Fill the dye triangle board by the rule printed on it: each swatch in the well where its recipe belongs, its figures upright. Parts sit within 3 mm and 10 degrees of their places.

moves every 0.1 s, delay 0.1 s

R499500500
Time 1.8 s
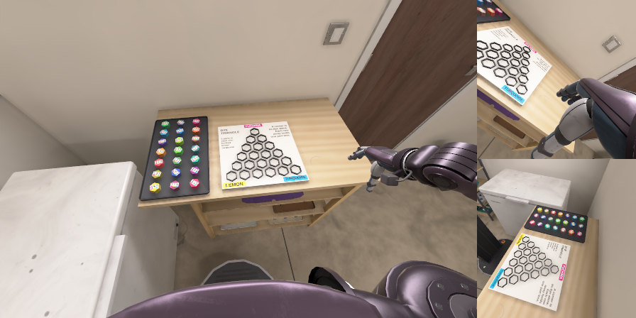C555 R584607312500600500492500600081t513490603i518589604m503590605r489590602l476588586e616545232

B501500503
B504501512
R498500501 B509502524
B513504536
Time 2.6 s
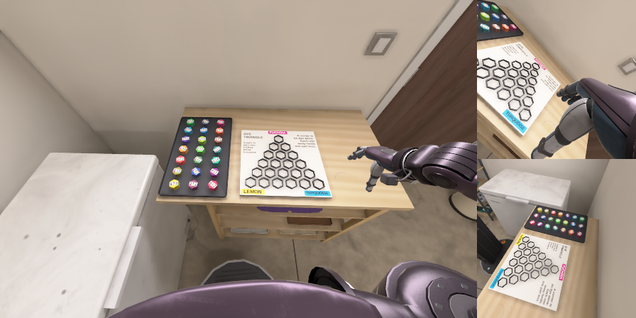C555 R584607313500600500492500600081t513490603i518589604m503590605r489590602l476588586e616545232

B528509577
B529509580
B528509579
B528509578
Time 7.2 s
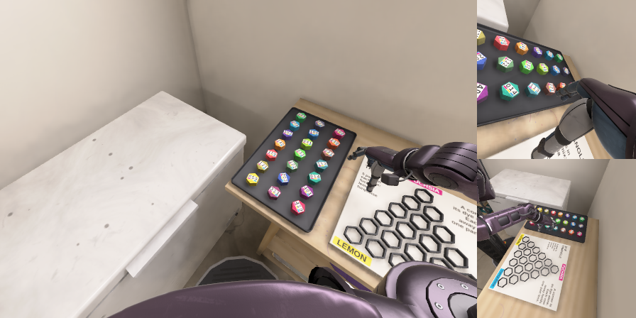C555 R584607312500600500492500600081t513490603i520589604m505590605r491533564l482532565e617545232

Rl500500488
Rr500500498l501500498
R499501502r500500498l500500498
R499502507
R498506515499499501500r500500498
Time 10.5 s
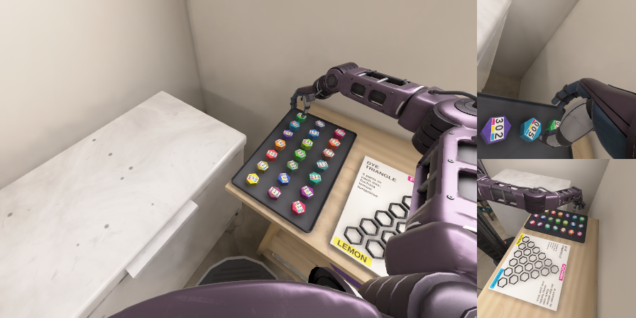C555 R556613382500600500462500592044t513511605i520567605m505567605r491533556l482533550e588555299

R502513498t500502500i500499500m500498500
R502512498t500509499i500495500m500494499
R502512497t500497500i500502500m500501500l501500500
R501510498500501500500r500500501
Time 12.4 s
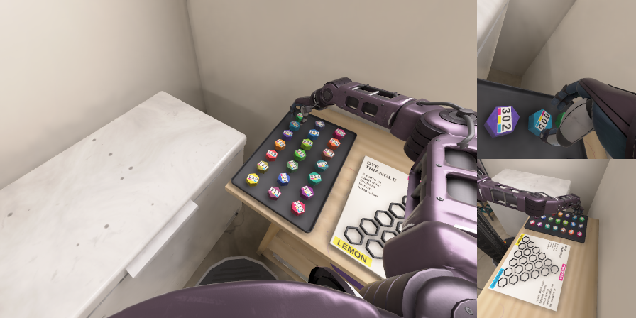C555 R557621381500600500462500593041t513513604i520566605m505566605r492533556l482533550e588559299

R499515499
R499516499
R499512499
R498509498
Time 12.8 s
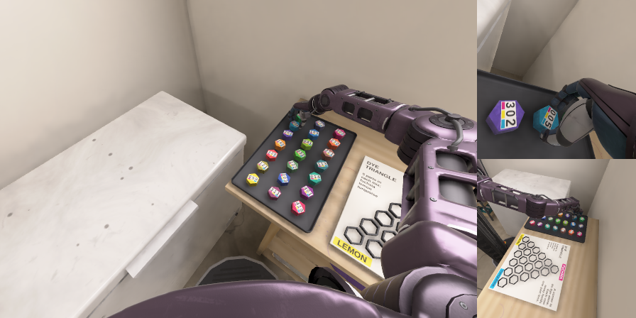C555 R557627381500600500461500592041t513513604i520566605m505566605r492533556l482533550e587562300

hold
R499501499
hold
hold
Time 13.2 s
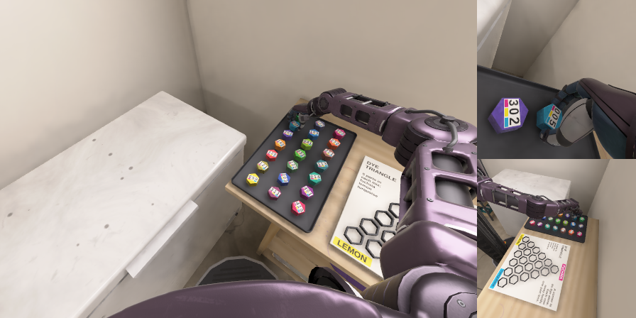C555 R557629381500600500461500592041t513513604i520566605m505566605r492533556l482533550e586563300

hold
Rt500511500i500488500m500489500
Rt500504500i500498500m500499500r500501499
Rt500504500i500497500m500497500r500501500
Rt500504499i500498499
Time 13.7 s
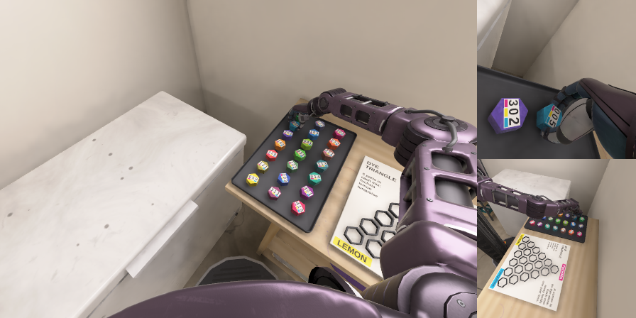C555 R557629381500600500461500592034t513516605i520563606m505563605r492534555l482533550e586563300

Rt501509499i499494499m500495499r500500498l500501499
Rt501513497i499492498m500493498l500500498
R499494499t501513497
R499485499t501514497i499492499m500493498r500500498l501500498e503488499
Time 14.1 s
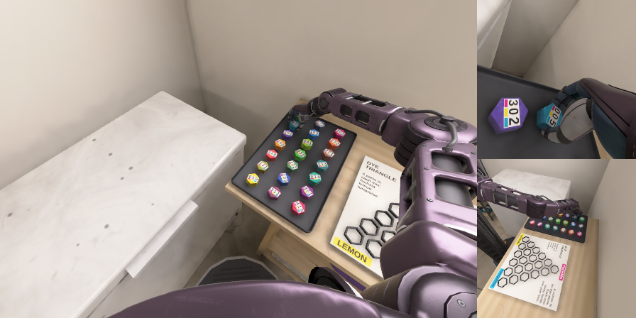C555 R557628381500600500461500592031t513517604i520561605m505561605r492534554l482533548e586563300

R504475494500499500500r500500498l501500498e510484495
R513469487500498499500r500500498
R527472477500497499500r500500498l500500498
R537481469500496500500
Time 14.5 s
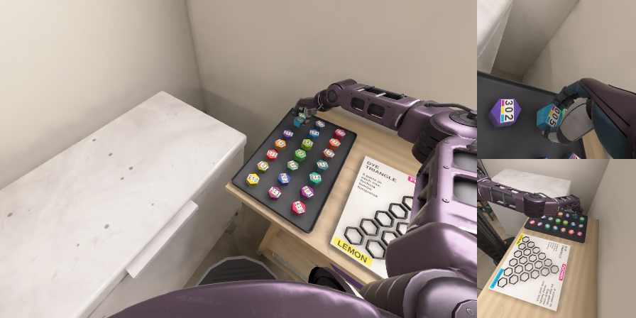C555 R562618377501600501459500591031t513517604i520561606m505561605r492534551l483533546e593557295

R543490463499495501500r500500498l500500498
R545496460499494500500
R544498460500494500500r500500498l500501498
R543500459500495500500
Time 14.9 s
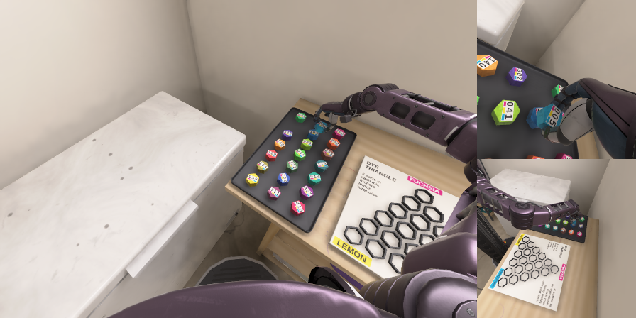C555 R579616362500600500452500588031t513517604i520561606m505561605r492534549l482533544e606556279

R543499457500495500500
R542500456499495500500r500501499l500501499
R540499456499494500500
R538500455499494500500
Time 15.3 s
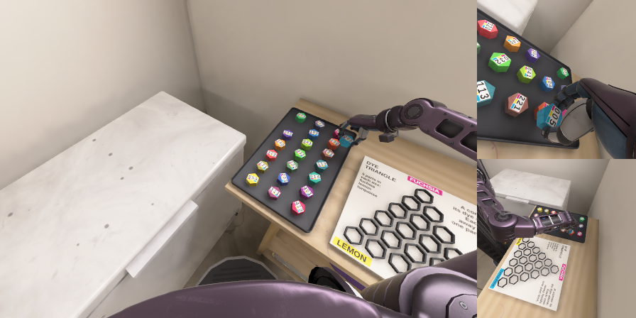C555 R596616346500600500446500584031t513517604i520561606m505561605r492534548l482535543e613555263

R537499453500494500500
R535499452500495500500r499501499
R533499450499495500500
R530500448499495500500e504495461
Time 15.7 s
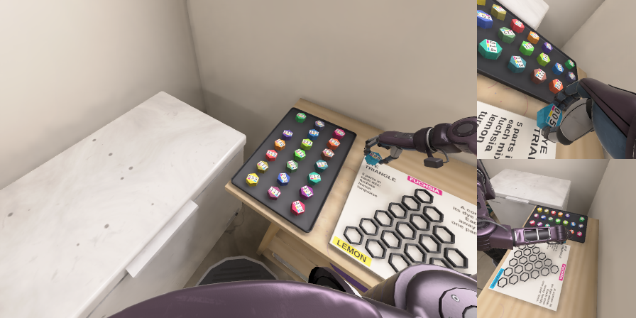C555 R611616327500600500440500580031t513517604i520561606m505561605r491535547l482535543e617552247

R527500448499495500500
R525500447500495500500
R523499445500494500500e498496461
R520500444499494500500e496499462
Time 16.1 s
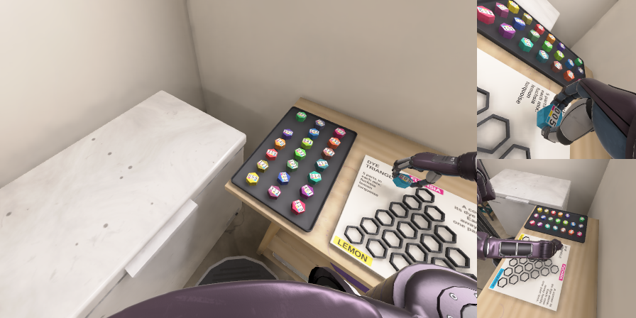C555 R620615308500600501436500576031t513517604i520561606m505561605r491535547l482535543e617549235

R518500443499494500500
R516500443499495500500
R514500443499495500500
R511500442499495500500
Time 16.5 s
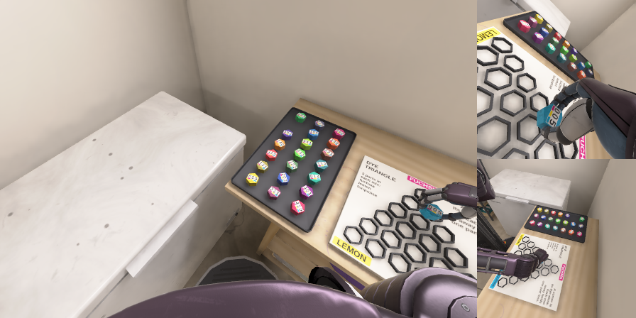C555 R628616283500600500429500571031t513517604i520561606m505561605r491535547l482535543e613549216

R510500441499495500500
R508499442500495500500
R507500442499494500500
R506501442499494500500e488489479
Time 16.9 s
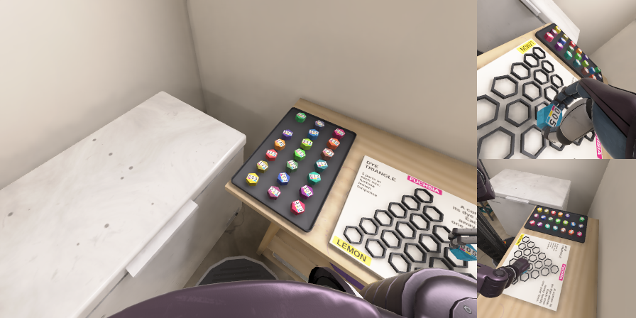C555 R632616260500600501424500565031t513517604i520561606m505561605r491535547l482535543e608549203

R505503444499495500500e491483486
R504505446499495500500e492485489
R503509457499496500500e497494495
R502514473e500500500
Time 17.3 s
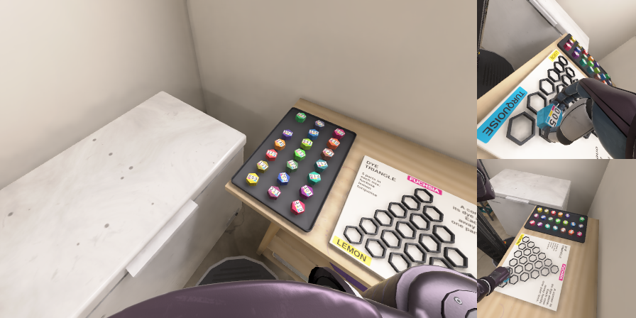C555 R634618239500600500420500560031t513517604i520561606m505561605r491535547l482535543e604544197

R501514488499499500500e503503504
R499508498
hold
hold
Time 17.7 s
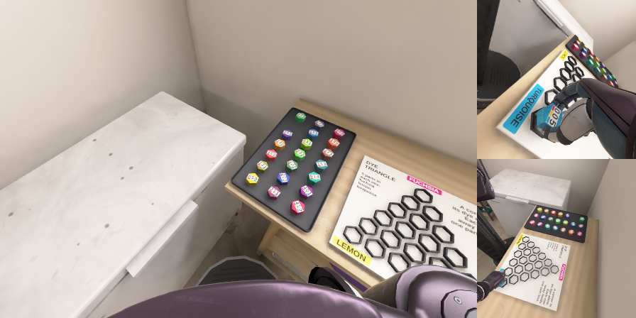C555 R634622235500600500419500559031t513517604i520561606m505561605r491535547l482535543e605544198

R499499500
R499500501
R499503502
R499506503500499500500
R499508502
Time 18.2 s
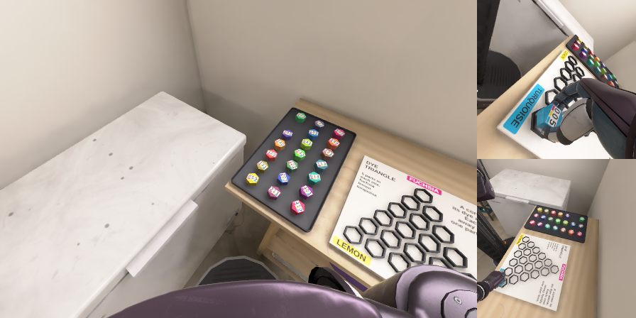C555 R634623236500600500419500559031t513517604i520561606m505561605r491535547l482535543e605545198

R499508501
R498507501
R499506501
hold
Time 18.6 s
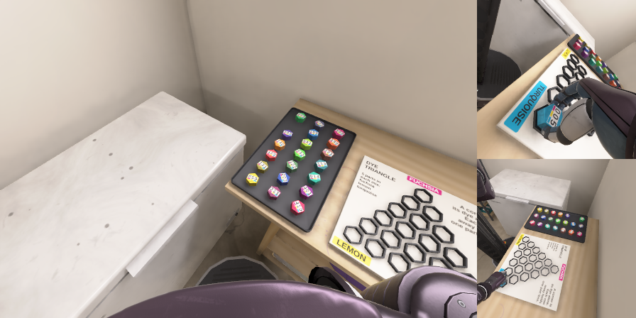C555 R634626236500600500419500559031t512517604i519560605m505561605r491535547l482535543e606547199

R499503500
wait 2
Rt501507499i500497499m500497499
Rt500501500i500500501m500500501
Rt500498500i500502500m500502500
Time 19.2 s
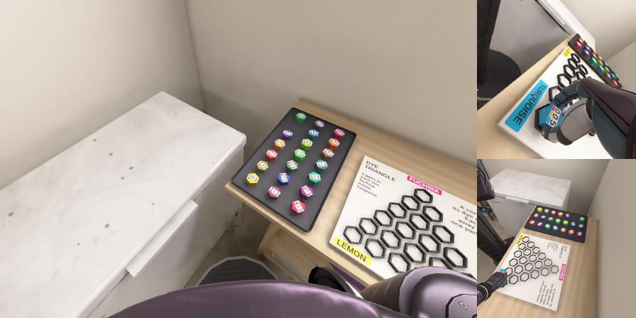C555 R635626236500600500419500559033t512516604i520562606m505562605r491535547l482535543e606548199

Rt500496500i500505500m500504500
hold
hold
Rm500503501
Rm500504501
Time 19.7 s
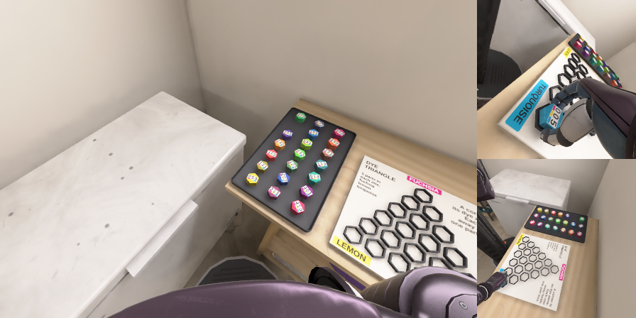C555 R635627236500600500419500559040t512513604i520566605m505565605r491535547l482535543e606548199

R498495501m500501500r500500501l500500501
R498485501r500499503l500499503
R495476507r500499506l500498505
R488472518l500499503
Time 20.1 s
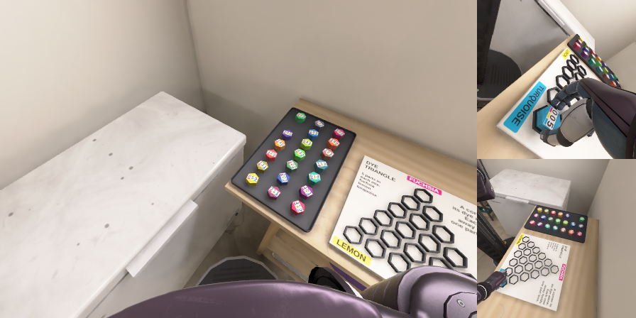C555 R634622237500600500419500559040t512513604i520566605m505566605r491534550l482534545e605545198

R481476532500499500500
R474485544r500499502l501500501e504486510
R470493551500498500500r500500502e508491516
R468498553e510495519
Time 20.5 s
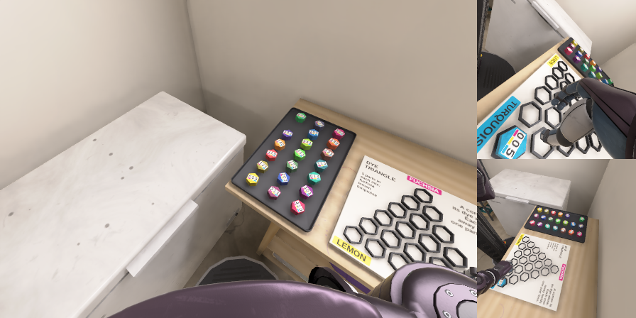C555 R625615252500600499418501557040t512513604i520566605m505566605r491533554l482533547e605538201

R468499553501498500500r500500502l500500501e512499523
R468500554501498500500l500500501
R468500554l500500501
R469500554501498500500l500500501
